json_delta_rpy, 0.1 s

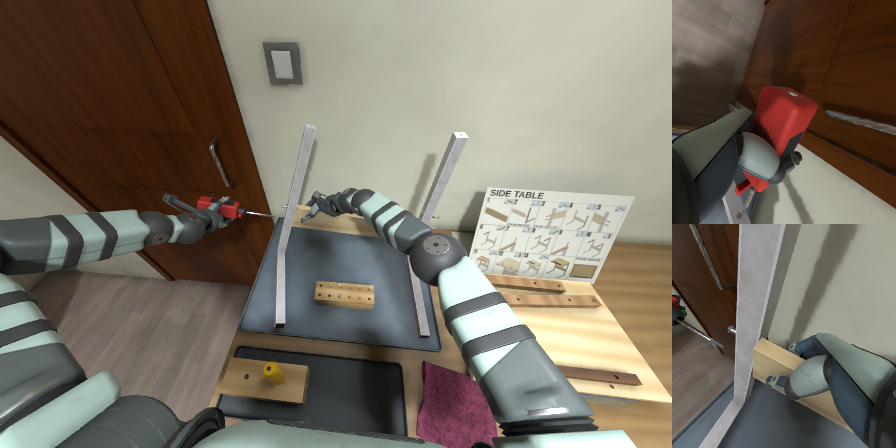R 633 167 164, -30 69 -66, 95 25 -17, 10, tips 13 28 104, 19 49 105, 3 52 105, -11 54 102. L 618 396 225, 98 -19 1, -8 -34 94, 11, tips 15 -26 101, 18 -52 104, 3 -46 101, -10 -55 101. Base. Head 6 48. Camera 134 12 701, 67 6 -74, 10 -100 0

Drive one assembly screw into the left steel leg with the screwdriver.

{"right": {"position": {"x": 1.2, "y": -0.7, "z": -0.3}, "rotation": {"roll": -0.4, "pitch": 0.8, "yaw": 0.4}, "grip": 0.00}, "left": {"position": {"x": -0.3, "y": -1.7, "z": 6.5}, "rotation": {"roll": 0.4, "pitch": 0.5, "yaw": 0.2}, "grip": 0.00}}
